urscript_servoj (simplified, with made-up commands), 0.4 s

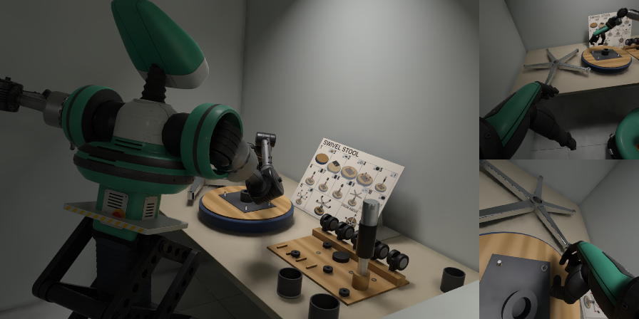R joints 63 9 -35 68 37 -68 -7, 683 -31 115, 0 1 -100, 81 58 1, 13, tips 17 27 106, 18 66 108, 7 43 75, -10 40 65, -21 39 59. L joints 79 111 -79 88 147 -68 -45, 371 524 229, -15 -46 -87, -96 29 0, 96, tips 15 12 123, 21 -106 124, 4 -106 125, -12 -107 122, -28 -104 102. Torso joints 142. Base. Camera -989 -841 761, 85 44 -29, 48 -88 5
right: servoj([1.0956, 0.1542, -0.6049, 1.1905, 0.6378, -1.1857, -0.1232])
right: rq_move(220)
right: set_thumb([0.017, 0.027, 0.106])
right: set_index([0.018, 0.066, 0.108])
right: set_middle([0.007, 0.043, 0.075])
right: set_ring([-0.010, 0.040, 0.065])
right: set_little([-0.021, 0.039, 0.059])
left: servoj([1.3746, 1.9296, -1.3799, 1.5323, 2.5645, -1.1948, -0.7897])
left: rq_move(0)
left: set_thumb([0.015, 0.012, 0.123])
left: set_index([0.021, -0.106, 0.124])
left: set_middle([0.004, -0.106, 0.125])
left: set_ring([-0.012, -0.107, 0.122])
left: set_little([-0.028, -0.104, 0.102])
set_torso([0.142])
set_base([0.000, 0.000, 0.0000])

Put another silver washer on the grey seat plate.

right: servoj([1.0784, 0.3923, -0.5186, 1.4533, 0.8911, -1.3828, -0.2690])
right: rq_move(219)
right: set_thumb([0.017, 0.027, 0.107])
right: set_index([0.018, 0.067, 0.108])
right: set_middle([0.007, 0.044, 0.075])
left: servoj([1.3740, 1.9287, -1.3807, 1.5325, 2.5637, -1.1933, -0.7896])
set_base([0.000, 0.000, 0.0001])
